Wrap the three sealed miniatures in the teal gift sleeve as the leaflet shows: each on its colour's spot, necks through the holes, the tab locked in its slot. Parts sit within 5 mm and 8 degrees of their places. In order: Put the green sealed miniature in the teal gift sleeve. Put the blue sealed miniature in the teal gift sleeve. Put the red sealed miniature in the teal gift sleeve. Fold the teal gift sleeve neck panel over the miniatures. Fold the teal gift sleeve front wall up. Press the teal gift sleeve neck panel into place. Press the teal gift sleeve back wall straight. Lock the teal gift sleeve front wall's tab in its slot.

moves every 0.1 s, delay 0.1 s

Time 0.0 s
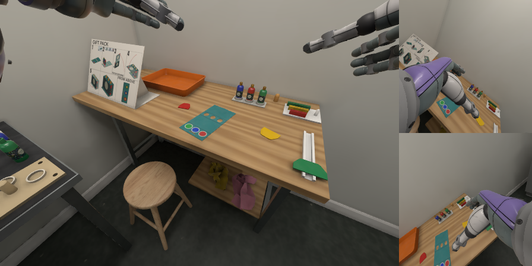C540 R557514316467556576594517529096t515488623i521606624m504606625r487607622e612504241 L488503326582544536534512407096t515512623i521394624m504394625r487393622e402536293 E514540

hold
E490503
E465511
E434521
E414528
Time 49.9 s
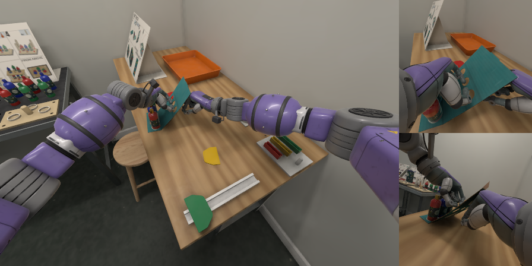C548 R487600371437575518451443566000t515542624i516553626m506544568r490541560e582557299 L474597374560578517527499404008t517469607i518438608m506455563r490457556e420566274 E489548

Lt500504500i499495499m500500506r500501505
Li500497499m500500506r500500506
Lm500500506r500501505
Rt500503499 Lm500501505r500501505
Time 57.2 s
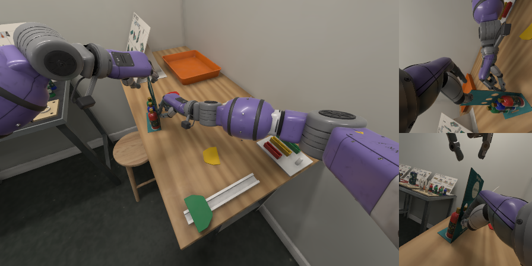C548 R464597362437575518451443566000t515542624i517553625m506544568r490541560e570560302 L461559354491576564408518465019t515477624i515429625m506457574r490460566e396545263 E489548

L499511509e502501503
L499514511i500504500
L498512510500501500500t500496500i500504500
L498510508i500504500
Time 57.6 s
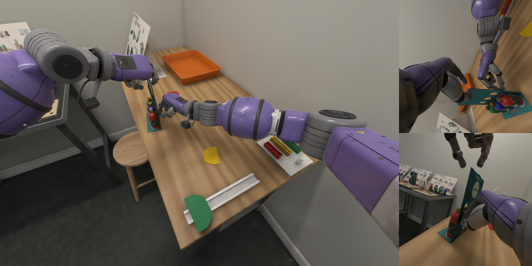C548 R464597362437575519451443566000t515542624i517553625m506544568r490541560e570560302 L461563357491576564408518465012t515472624i516433625m506457574r490460566e397545264 E489548

L499507506t500497500i500505500
L500504503t500497500i500505500
Ri500498500 Lt500497500i500505500
Lt499496500i500505500
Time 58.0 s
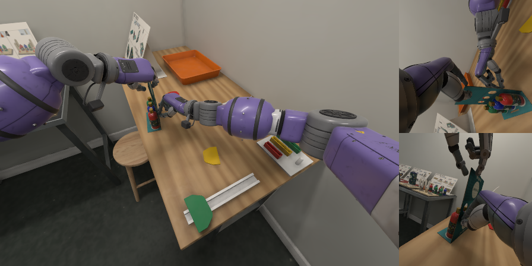C548 R464597362437575519451443566000t515542624i517553625m506544568r490541560e570560302 L460566360491577564408518466005t515468624i516439626m506457574r490460566e398546265 E489548

Ri500498499 Lt500496500i501505500
Lt500496500i501505500
Lt500496500i501505500
Lt500496500i500505500
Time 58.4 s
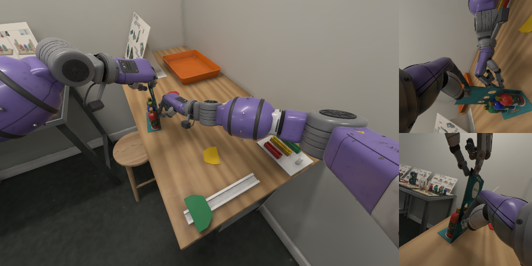C548 R464597362437575519451443566000t514542623i517554625m506544568r490541560e570560302 L460566360491576564408518466000t515464624i517445626m506457574r490460566e398546265 E489548

Lt500496500
Li500502499
Ri501497499 Lt500496498i501505498m500500499r500500499
Lt501491497i502508497m500500497r500500497
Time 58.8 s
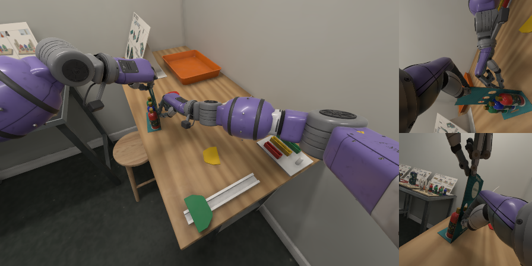C548 R464597362437575519451443566000t514542623i517554625m506544568r490541560e570560302 L460566360491576564408518466000t515462625i517449625m506457574r490460566e398546265 E489548

Lt502487495i502510496
Li501508497m500500497r500500497
Lm500500497r500500497
Lt501488496m500500497
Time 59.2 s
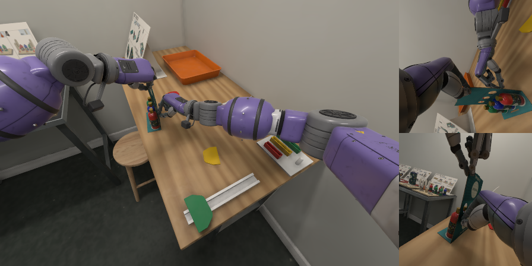C548 R464597362437575518451443566000t514542623i518554625m506544568r490541560e570560302 L460566360491576564408518466000t515463624i517451625m506457570r490459562e398546265 E489548

Lm500500497r500500497
L499500500
L497501499502498498500m500500497r500499497
L493502498505496495500
L488504496508495492500t502487496m500500497r500499498
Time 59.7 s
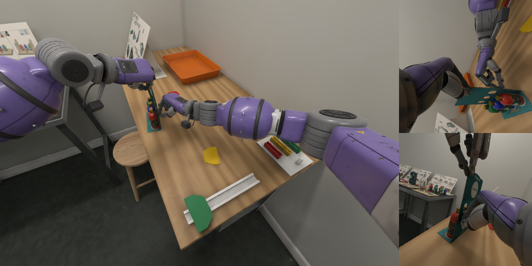C548 R464597362437575518451443566000t514542623i518554625m506544568r490541560e570560302 L459566359492575565409521465000t515463624i517451625m506457566r490459558e396548263 E489548

L484507495509494490500
L482509494510492488500m500499498r500499498
L481511494510491486500
L482513494509490486500
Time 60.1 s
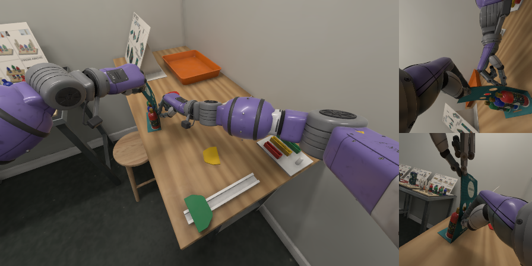C548 R464597362437575519451443566000t514542623i518553625m506544568r490541560e570560302 L453568358496567574417540460000t515463624i517451625m506456563r490458556e392557252 E489548

Rt501503499 L485514495507490487500
L487514496505488487500
L489514497504487487500
L490513498504486487500i501506498r500499500
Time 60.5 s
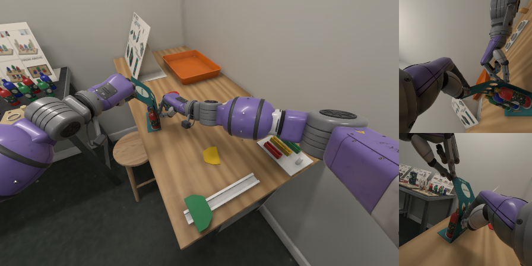C548 R465597362437575519451443566000t515542623i518553625m506544568r490541560e570560302 L447572356496560580434559453000t515463625i517451625m506456563r490457556e396572242 E489548

L491513498503485487500
L491513498503485487500
L492513498503486487500
L492514498503486487500
